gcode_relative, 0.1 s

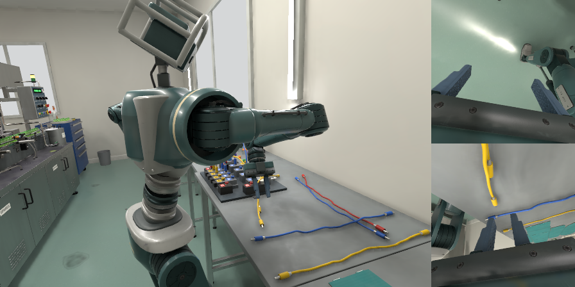R 330 -91 946, -26 -51 -82, 88 -47 1, 28. L 89 404 790, 0 -2 -100, 0 -100 2, 110. Base. Camera -224 -682 1332, 51 83 -22, 84 -53 -6

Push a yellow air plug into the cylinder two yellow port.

T1 G91 G1 X-2.3 Y0.4 Z-5.0 A-0.3 B0.2 C-1.0 S27.6
